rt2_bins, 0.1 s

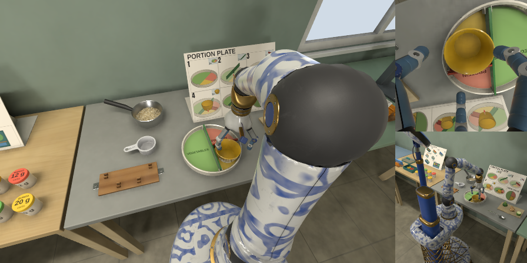R 384 -102 100, 1 -1 -100, 70 71 0, 105, tips 0 -61 147, 53 30 147, -53 30 147. Base. Head -15 49. Camera 14 132 632, 63 -17 -76, -26 -97 0

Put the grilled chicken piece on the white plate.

0 132 114 129 128 128 127 64 128 128 128 128 128 128 128 128 128 128 128 128 128 128
